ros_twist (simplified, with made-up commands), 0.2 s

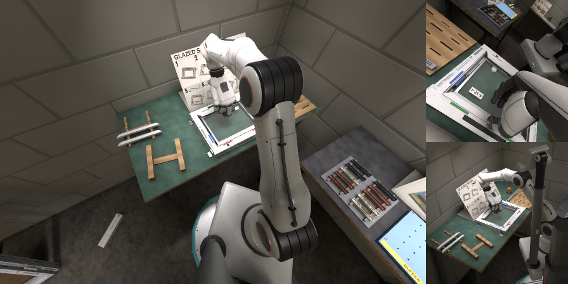R 557 306 61, 15 16 -97, -65 -73 -22, 32, tips 22 40 176, 34 93 178, 9 93 178, -14 56 94, -30 55 85. Base. Camera 3 178 698, 46 15 -87, 32 -95 0

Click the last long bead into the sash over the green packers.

twist: {linear: {x: -0.001, y: -0.002, z: -0.002}, angular: {x: 0.00, y: 0.00, z: 0.00}}
gripper: {position: 0.031}
thumb: {thumb_x: 0.000, thumb_y: 0.000, thumb_z: 0.000}
index: {index_x: 0.000, index_y: 0.000, index_z: 0.000}
middle: {middle_x: 0.000, middle_y: 0.000, middle_z: 0.000}
ring: {ring_x: 0.000, ring_y: 0.000, ring_z: 0.000}
little: {little_x: 0.000, little_y: 0.000, little_z: 0.000}
cmd_vel: {linear: {x: 0.000, y: 0.000}, angular: {z: 0.00}}
